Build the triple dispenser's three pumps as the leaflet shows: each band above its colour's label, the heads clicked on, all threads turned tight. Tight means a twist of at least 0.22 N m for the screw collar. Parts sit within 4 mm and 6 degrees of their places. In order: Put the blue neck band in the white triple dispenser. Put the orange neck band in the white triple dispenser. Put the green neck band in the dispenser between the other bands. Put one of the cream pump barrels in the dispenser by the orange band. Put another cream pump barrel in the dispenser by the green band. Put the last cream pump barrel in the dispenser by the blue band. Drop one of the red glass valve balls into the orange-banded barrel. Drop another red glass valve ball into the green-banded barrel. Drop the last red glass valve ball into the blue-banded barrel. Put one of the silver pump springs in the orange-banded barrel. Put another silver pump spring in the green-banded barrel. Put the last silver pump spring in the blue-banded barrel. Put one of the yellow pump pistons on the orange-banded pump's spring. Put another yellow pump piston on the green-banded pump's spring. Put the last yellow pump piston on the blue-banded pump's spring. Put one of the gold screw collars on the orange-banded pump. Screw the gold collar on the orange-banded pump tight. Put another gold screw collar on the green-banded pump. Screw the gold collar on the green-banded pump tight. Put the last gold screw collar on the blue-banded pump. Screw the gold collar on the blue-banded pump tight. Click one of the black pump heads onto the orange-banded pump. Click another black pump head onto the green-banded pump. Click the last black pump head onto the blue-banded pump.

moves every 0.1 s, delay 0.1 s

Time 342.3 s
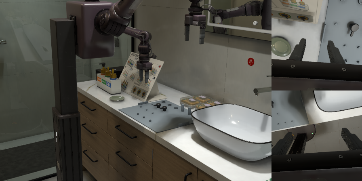C517 R572565665500600500543500410110e517488612 L517650788500600500557500418049e452557813

L530519463500500499500e540511474
L527527465
L523533470
L519535475
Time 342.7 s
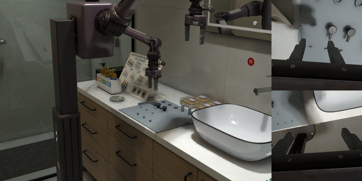C517 R572566664500600500543500410110e517489612 L530659771500600500557500418049e470561802

L513529483
L508520490
L503510496
hold
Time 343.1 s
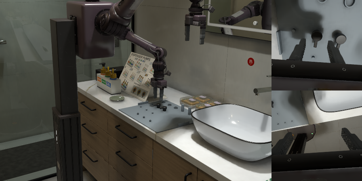C517 R572566664500600500543500410110e517489612 L537672762500600500557500418049e478569791

L498499501
hold
hold
hold
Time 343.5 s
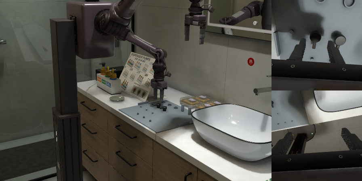C517 R572566664500600500543500410110e517489612 L537673762500600500557500418049e478569790

L498499501
L497499502500499500500
hold
hold
hold
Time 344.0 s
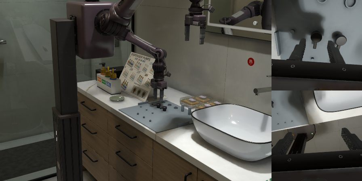C517 R572566664500600500543500410110e517489612 L537673762500600500558500418049e477569790

L500508501
L500516502
L499518502
L499517501500500500472
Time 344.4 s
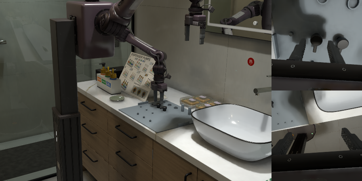C517 R572566664500600500543500410110e517489612 L537678763500600500558500418049e478571789

L499512500
L498508500
hold
hold
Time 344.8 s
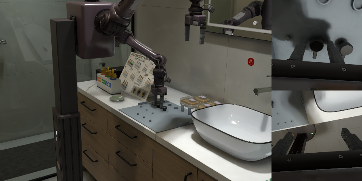C517 R572566664500600500543500410110e517489612 L537683763500600500558500418033e479574786

L499499501
hold
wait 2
L498488501500500499490
L495478503
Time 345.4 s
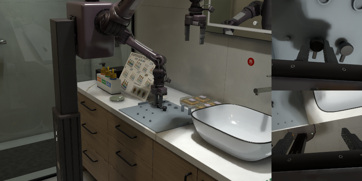C517 R572566664500600500543500410110e517489612 L537683763500600500558500418029e479574786

L485476510
L474478518
L466479526
L460482530500501501500
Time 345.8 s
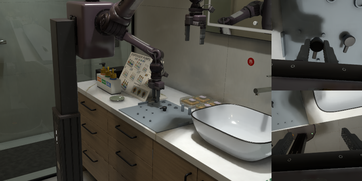C517 R572566664500600500543500410110e517489612 L530672769501600500558500418028e468567800

L459483532
L460482532
L462481533e462481523
L463481533
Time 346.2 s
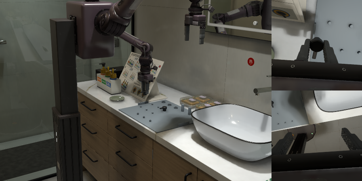C517 R572565665500600500543500410110e517489612 L513664783500600500557500418028e451560813

L464481534
L465480535
L466480537
L468479537
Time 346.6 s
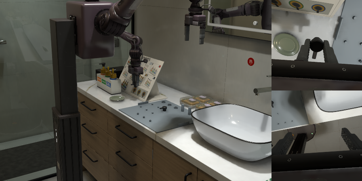C517 R572565665500600500543500410110e517489612 L497656799500600500557500418028e431553819

L469479537
L469479537500501500500
L470478537
L470478538
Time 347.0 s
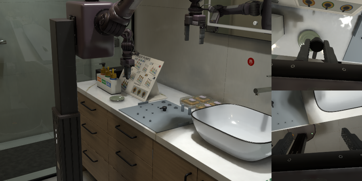C517 R572565665500600500543500410110e517489612 L484647816501600500556500417028e414547819

L470479538
L470479537
L469480538
L469483539
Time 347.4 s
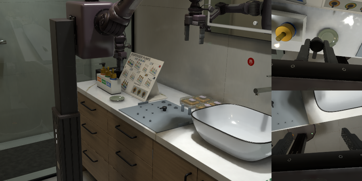C517 R571565665500600500543500410110e517489612 L471637834501600500556500417028e402543816

L468489539
L468493540
L468499539
L470504537
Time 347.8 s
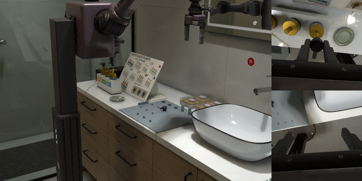C517 R571565665500600500543500410110e517489612 L459633850501600500556500417028e397542815

L477505528
L485504518
L492501508
hold
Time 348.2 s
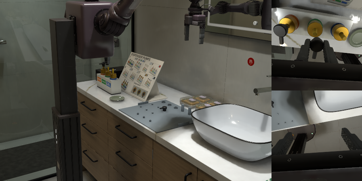C517 R571565665500600500543500410110e517489612 L448636864500600500556500417028e398543815

hold
L500499498
hold
hold
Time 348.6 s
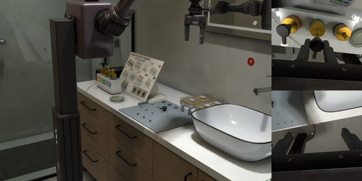C517 R572565665500600500543500410110e517489612 L448636864500600500556500417028e398543815

L500499498
L501499497
hold
hold
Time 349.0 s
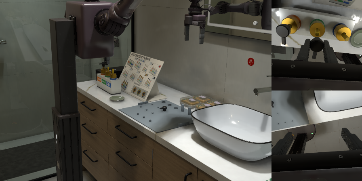C517 R571565665500600500543500410110e517489612 L449636863500600500556500417028e398543815

hold
hold
L503504502500501500500
L507508504
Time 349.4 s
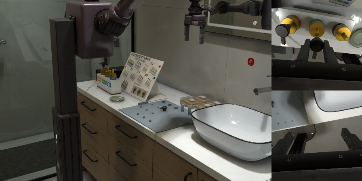C517 R571565665500600500543500410110e517489612 L449636864500600500556500417028e398543815

L506509503
L502509500
hold
L499500498
